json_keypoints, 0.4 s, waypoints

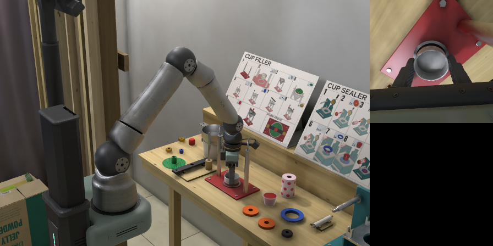R 545 -9 37, 0 -3 -100, -68 -73 3, 56. Camera -679 -1346 1075, 55 73 -41, 80 -60 0
{"arm": {"points": [545.1, -5.2, 157.1, 570.6, 18.9, 36.1, 518.9, -37.0, 38.1]}}

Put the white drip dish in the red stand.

{"arm": {"points": [544.2, -4.3, 146.5, 569.0, 18.5, 25.6, 518.7, -35.8, 27.6]}}
